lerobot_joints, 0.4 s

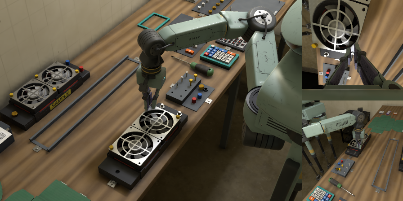R joints 63 109 -78 122 -68 90 -46, 612 11 81, 0 0 -100, 96 29 0, 7. Torso joints 574. Base. Camera 20 813 1025, 43 -59 -68, -80 -60 1
{"j1.pos": 63.5, "j2.pos": 108.6, "j3.pos": -77.9, "j4.pos": 122.4, "j5.pos": -67.9, "j6.pos": 89.8, "j7.pos": -45.9, "grip.pos": 6, "t1.pos": 574.4, "forward.pos": 0.0, "left.pos": 0.0, "turn_left.pos": 0.0}

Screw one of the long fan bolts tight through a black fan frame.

{"j1.pos": 63.1, "j2.pos": 109.4, "j3.pos": -78.7, "j4.pos": 121.2, "j5.pos": -67.6, "j6.pos": 89.3, "j7.pos": 9.5, "grip.pos": 0, "t1.pos": 573.8, "forward.pos": 0.0, "left.pos": -0.1, "turn_left.pos": 0.0}
